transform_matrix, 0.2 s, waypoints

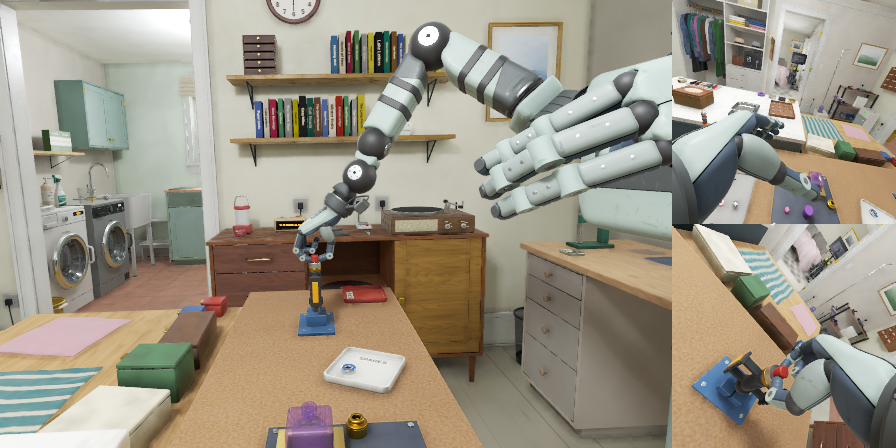R 500 -385 136, 1 0 -100, 99 -13 1, 5, tips 14 25 91, 15 49 92, 5 36 62, -9 34 55. L 419 220 331, 29 -83 -48, -95 -30 -4, 81, tips 13 10 103, 18 -89 104, 3 -89 105, -11 -90 102. Base. Camera 593 450 338, -17 -98 -14, -99 17 -2
right matrix: 0.134 0.991 0.010 0.500 0.991 -0.134 0.002 -0.385 0.004 0.010 -1.000 0.136; gripper: 0.005; thumb: 0.014 0.025 0.091; index: 0.015 0.049 0.092; middle: 0.005 0.036 0.062; ring: -0.009 0.034 0.055
left matrix: 0.111 -0.951 0.287 0.419 -0.469 -0.305 -0.829 0.220 0.876 -0.042 -0.480 0.331; gripper: 0.081; thumb: 0.013 0.010 0.103; index: 0.018 -0.089 0.104; middle: 0.003 -0.089 0.105; ring: -0.011 -0.090 0.102
base: 0.000 0.000 0.000

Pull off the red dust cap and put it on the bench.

right matrix: 0.134 0.991 0.009 0.500 0.991 -0.134 0.002 -0.385 0.004 0.009 -1.000 0.135; gripper: 0.000; thumb: 0.016 0.038 0.084; index: 0.018 0.038 0.084; middle: 0.005 0.036 0.060; ring: -0.009 0.034 0.053
left matrix: 0.111 -0.951 0.287 0.419 -0.469 -0.305 -0.829 0.220 0.876 -0.043 -0.480 0.330
